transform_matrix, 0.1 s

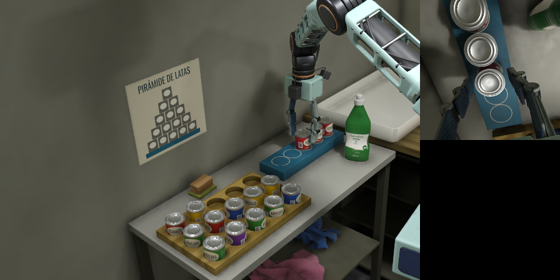R 554 -316 82, 1 0 -100, -99 12 -1, 66. Camera -126 871 795, 59 -66 -47, -78 -62 -9
matrix: -0.121 -0.993 0.009 0.554 -0.993 0.121 0.003 -0.316 -0.005 -0.009 -1.000 0.082; gripper: 0.066

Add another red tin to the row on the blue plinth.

matrix: -0.121 -0.993 0.009 0.554 -0.993 0.121 0.003 -0.316 -0.005 -0.009 -1.000 0.087
